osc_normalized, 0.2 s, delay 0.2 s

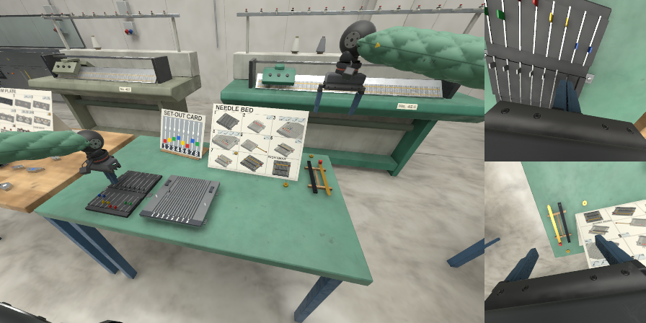R 803 -184 369, 0 0 -100, 0 100 0, 110. L 579 709 53, 0 0 -100, -1 100 0, 1. Base. Head 12 37. Camera 147 22 589, 78 16 -60, 20 -98 0

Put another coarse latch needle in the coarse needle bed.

[-0.001, -0.002, 0.001, 0.000, 0.000, 0.000, -1.00, -0.004, -0.258, 0.023, 0.003, -0.002, -0.007, 1.00, 0.000, 0.000, 0.000, 0.000, 0.000]
